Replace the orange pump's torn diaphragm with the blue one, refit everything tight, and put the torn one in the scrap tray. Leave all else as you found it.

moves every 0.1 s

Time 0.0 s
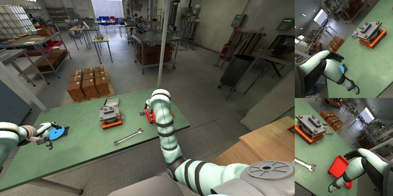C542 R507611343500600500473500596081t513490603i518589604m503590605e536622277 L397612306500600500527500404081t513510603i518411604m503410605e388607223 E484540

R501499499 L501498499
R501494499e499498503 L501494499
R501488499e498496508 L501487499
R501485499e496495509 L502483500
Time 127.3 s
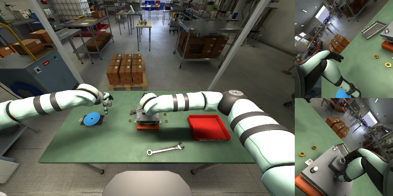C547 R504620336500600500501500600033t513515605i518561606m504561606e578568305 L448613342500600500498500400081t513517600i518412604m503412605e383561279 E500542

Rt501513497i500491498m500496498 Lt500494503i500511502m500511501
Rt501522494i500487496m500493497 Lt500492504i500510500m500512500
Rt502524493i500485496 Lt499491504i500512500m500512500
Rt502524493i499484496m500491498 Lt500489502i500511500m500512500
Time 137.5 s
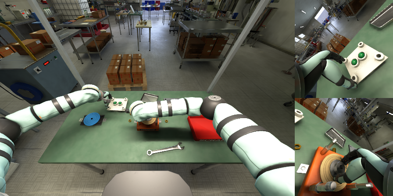C547 R504633336500600500551500586044t513511605i518567606m503567606e565574305 L435629360500600501496501400076t513504605i518416606m504415605e388574281 E500542

L459498465t500517494i500483494m500482494e469482466
L459499465499499500500t500516492i500484491m500485492e472479465
L460499465t498512493i500489492m500490493e475478463
L462499467500499500500t500507495i500492494m500495497e480479465
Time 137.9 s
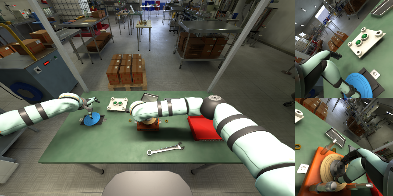C547 R504633336500600500551500586044t513511605i518567606m503567606e565574305 L417629345500600500497500400081t512522597i517400599m504398597e376565265 E500542

L470500474e487482474
L480501482499499500500
L491500491
hold
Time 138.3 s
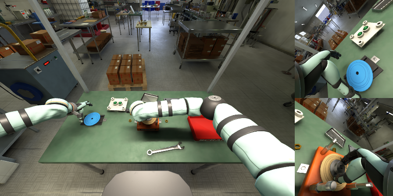C547 R504633336500600500551500586044t513511605i518567606m503567606e565575306 L409630339500600500499500400081t512523596i518398596m504397597e372559257 E500542

hold
hold
hold
Rt500504500i500497500m500496500
R501499499t500506500i500495500m500494500
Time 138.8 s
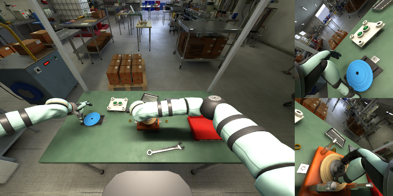C547 R504633336500600500551500586043t513511605i518567606m503567606e565574305 L409630339500600500499500400081t512523596i518398596m504397597e372559257 E500542

Rt500506500i500495500
Rt500505500i500494500m500494500
Rt500504500i500494500m500494500
Rt500504500i500494500m500494500
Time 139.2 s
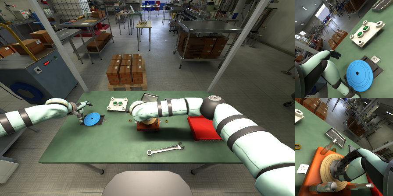C547 R504633336500600500551500586030t513517605i518561606m503559606e565575305 L409630339500600500499500400081t512523596i518398596m504397597e372559257 E500542

Rt500501499i500498499m500499499
R500499499500499500500t501514496i499490497m500495497
R500499498500492500500t503528491i499481494m501491496
R501498498500485500500t504536485i499475491m501487495
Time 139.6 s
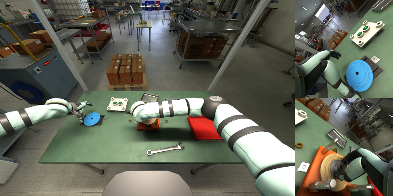C547 R504633336501600500544500590026t513520604i517559605m503558605e566575305 L409630339500600500499500400081t512523596i518398596m504397597e372559257 E500542

R501498499500481500500
R500498499500478501500i500474490m501487495
R500498499500477501500i500474490
R500498499500475500500
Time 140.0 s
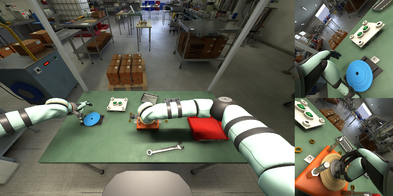C547 R504633336500600500511500599023t510521604i523558605m504557605e574575304 L409630339500600500499500400081t512523596i518398596m504397597e371559257 E500542

R499498499500468500500 L500499499
R500498499500462500500t508534485
R500499498499462500500
R500499498499466500500
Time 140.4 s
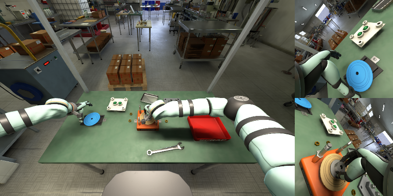C547 R504633336500600500458500591024t510521604i521558605m503557605e585572302 L409630339500600500499500400081t512523596i518398596m504397597e371559257 E500542

R500499498500479500500t509534485
R500499497500492500500
hold
hold
hold
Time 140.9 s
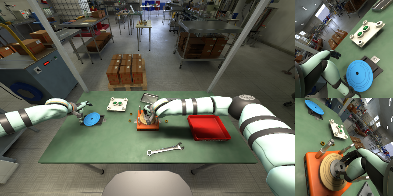C547 R504633336500600501446499584024t511521604i520559605m503556605e588570301 L409630339500600500499500400081t512523596i518398596m504397597e371559256 E500542

R500498498499488500500t508529489i496478493m501491497
R499497498499475500500t508524492i496481494m501492498e505484502
R499498498499467500500t507521493i497483495m501493498
R499498497499462500500t505518494i499485495m501495498
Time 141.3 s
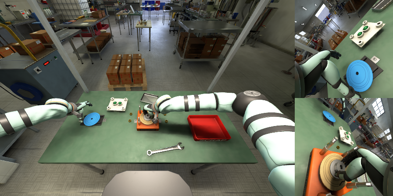C547 R504633337500600500422500562025t515520604i517560606m503556605e589564302 L409630339500600500499500400081t512523596i518398596m504397597e371559256 E500542

R499498496499463500500t503516495i499486496
R498498495499465500500t502515496i499487496m501496498
R499498494499462500500t501518495i499483495m501495498
R500498494499456500500t501522493i500482495m501493498
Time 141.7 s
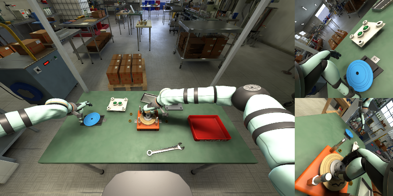C547 R504633336501600500401500510026t516520604i516559605m503557605e587562303 L409630339500600500499500400081t512523596i518398596m504397597e371559256 E500542

R501498495499450500500t501523493
R501498495499446500500t502524492
R502498496498445500500
R502497496499445500500
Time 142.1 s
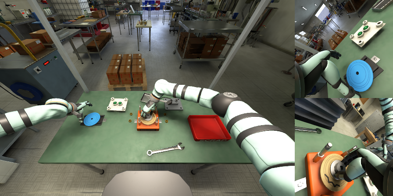C547 R504633336500600500423500437026t514520604i516559605m503557605e572571305 L409630339500600500499500400081t512523596i518398596m504397597e371559256 E500542

R502497497500445500500m501492497e436509500
R502498497499445499500
R503498497500449498500
R503497497500456499500
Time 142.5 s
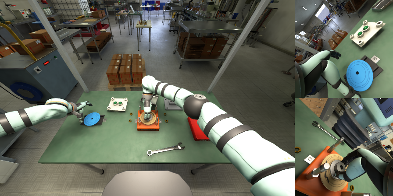C547 R504633336499600500493500400026t515519604i517559605m503557605e546572304 L409630339500600500499500400081t512523596i518398596m504397597e372559256 E500542

R503497497500474499500t501524493
hold
R504498498500498499500
Rt500523493i500484495m500494498
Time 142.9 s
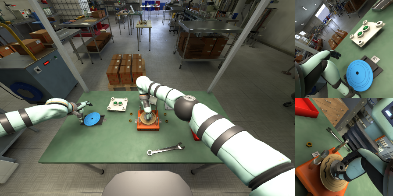C547 R504633336499600499516499401026t514519605i517559605m503557605e538571302 L409630339500600500499500400081t512523596i518398596m504397597e372559257 E500542

hold
R502498498500500500500t500521493i500485495
hold
hold
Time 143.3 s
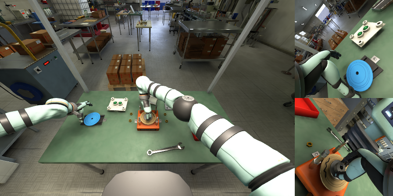C547 R504633336499600499516499401026t514519604i516559605m503557605e538571302 L409630339500600500499500400081t512523596i518398596m504397597e372559257 E500542

hold
hold
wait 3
Rt500520494i501485496
Rt500510498i500493499m500497499
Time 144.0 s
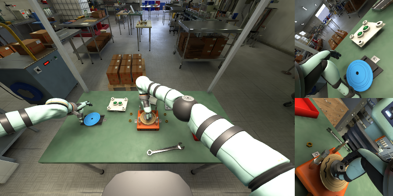C547 R504633336500600499516499401026t513519604i517559605m503557605e538571302 L409630339500600500499500400081t512523596i518398596m504397597e372559257 E500542

R503497498501501499500t500499500i499500500m500501500
R503497498501511499500i499501500
R503497498500524500500t500499500i500501500m500501500
R502497497500537501500t501499500i500502500m500502500
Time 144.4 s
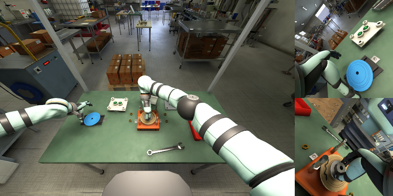C547 R504632336501600500498500400031t513517604i516561606m503559606e544572304 L409630339500600500499500400081t512523596i518398596m504397597e372559257 E500542

R502498497500546501500t501497500i500503500m500503500
R502498498500550500500e555515499
R501498498500551500500i500501500
R500498498500552501500m500502500
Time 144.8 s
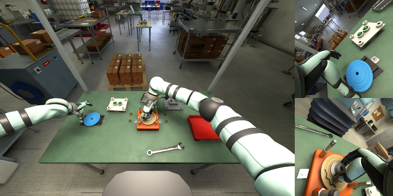C547 R504632336501600500432501427036t514514604i516563606m503562606e568577304 L409630339500600500499500400081t512523596i518398596m504397597e371559257 E500542

R499499497501552501500t499500500i501500500
R500499498501552501500t499501500m501501500
R500498499500551502500
R500498499500547502500
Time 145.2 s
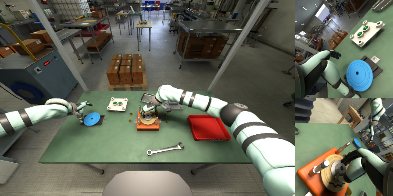C547 R504632336501600500400501498036t513515604i517563606m503563606e587579299 L409630339500600500499500400081t512523596i518398596m504397597e371559257 E500542

R501498500501542501500
R501498500501540501500
R501498500500539501500
R501499500500542501500
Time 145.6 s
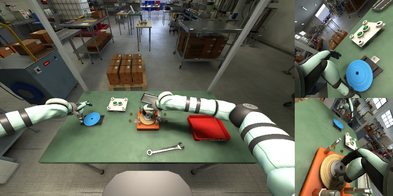C547 R504632336500600500417501556036t513515604i517563606m504563606e592578298 L409630339500600500499500400081t512523596i518398596m504397597e371559257 E500542

R501499499501545500500
R501498499501548500500
R501498499501551500500
R501499499501552500500
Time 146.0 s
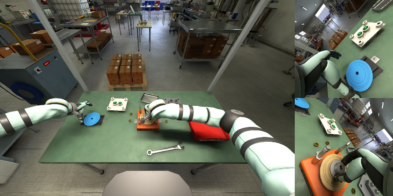C547 R504632336499600499476500597036t513515604i517563606m504563606e583587297 L409630339500600500499500400081t512523596i518398596m504397597e371559257 E500542

R500500498501551500500
R500500498501547499500
R501499499501540499500
R501499498500523499500
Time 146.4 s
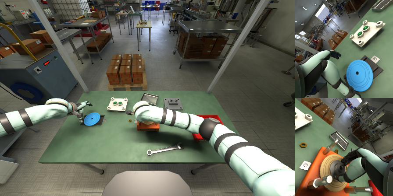C547 R504632336499600501545500589036t513515604i517563606m504563606e566597294 L409630339500600500499500400081t512523596i518398596m504397597e372559257 E500542

hold
R502500498500501499500
hold
hold
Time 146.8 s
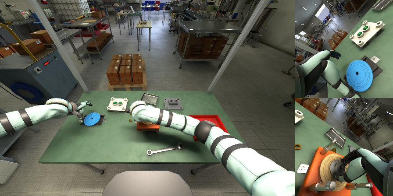C547 R504633336500600501551500586036t513515604i517563606m504563606e563598293 L409630339500600500499500400081t512523596i518398596m504397597e371559257 E500542

R500498499t500503500i500496500m500497500
Rt500505500i500494500m500494500
Rt500505500i500494500
R501498499500498500500t500504500i500499500m500495500
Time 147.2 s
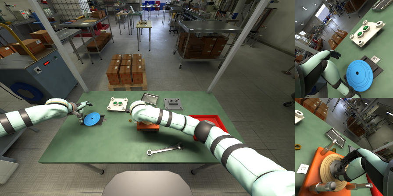C547 R504633336500600500551499586030t513518605i517561606m504560606e563598293 L409630339500600500499500400081t512523596i518398596m504397597e372559257 E500542

R501498499500489500500t500505499i500494499m500498499
R501499499500478500500t501514497i500489497m500495498
R501498499499465500500t502523493i500483495m500493497
R501498499499455500500t502523492i500483494m500492497e541475509
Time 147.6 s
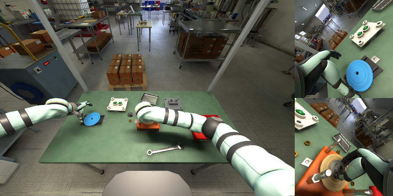C547 R504633336501600500520500598027t513520604i518560606m503558605e573593296 L409630339500600500499500400081t512523596i518398596m504397597e372559257 E500542

R501498499499451501500t502524492i499482494m500491497
R500498499499450501500
R500498499499450500500
R500498499499450500500
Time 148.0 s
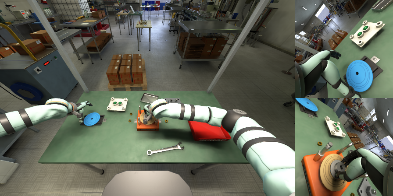C547 R504633336501600500447501585026t513520604i517559605m503557605e588583297 L409630339500600500499500400081t512523596i518398596m504397597e371559257 E500542

R500498499499453501500
R500499498499457501500
R500498497499459501500
R499498496499458501500
